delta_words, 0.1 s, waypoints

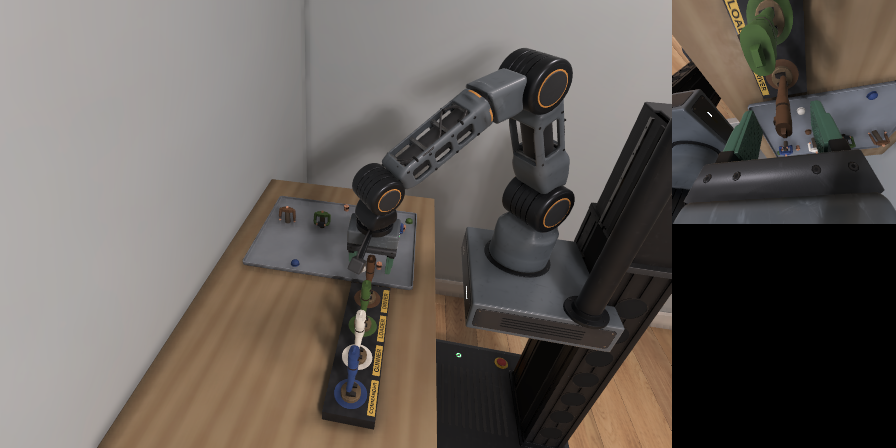R 88 551 643, 2 99 14, -98 0 19, 61. Base. Camera 683, 2 58 81, 100 -3 0

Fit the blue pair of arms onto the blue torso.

R up 11 near 1 tipaway 0 B500500500
